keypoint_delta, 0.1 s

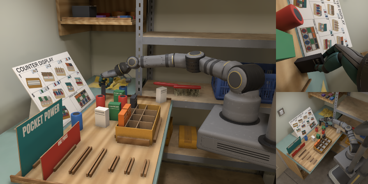R -187 373 1213, -38 86 34, -92 -32 -23, 10, tips 12 22 104, 13 53 105, 5 37 60. Base. Camera 461, 0 32 95, 100 -1 0

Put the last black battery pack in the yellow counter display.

R499475495489496498509502503t501512497i501489497m500500497 B500500500
